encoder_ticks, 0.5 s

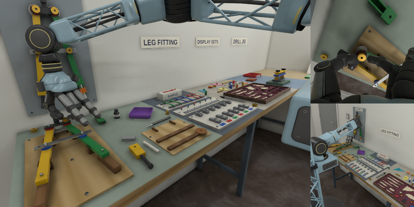R joints 0 74 65 69 -65 75 -146, 780 416 59, -3 -1 -100, -88 -47 3, 26, tips 0 -26 158, 30 125 157, 0 23 160, -30 122 159. Torso joints 489. Camera 140 532 297, 71 -63 -33, -67 -74 -4
2046,2892,2791,2836,1314,2902,388,26,0,-26,158,30,125,157,0,23,160,-30,122,159,489

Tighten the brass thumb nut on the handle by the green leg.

2043,2887,2782,2835,1325,2896,454,15,0,-24,158,30,125,157,0,15,160,-30,125,156,489
